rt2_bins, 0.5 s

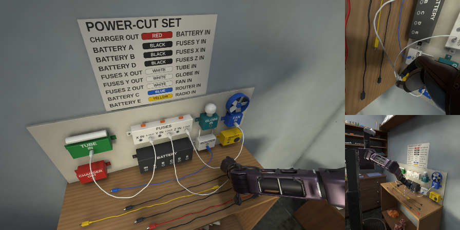R 483 -328 930, 30 -74 -61, 79 55 -27, 1, tips 13 31 104, 13 50 105, 5 37 55, -8 33 49, -18 34 44. Base. Head -8 38. Camera 137 -15 1518, 78 -11 -61, -14 -99 0

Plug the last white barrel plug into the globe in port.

0 130 143 175 101 163 211 255 128 128 128 128 128 128 128 128 127 128 129 127 128 128 127 128 128 128 128 128
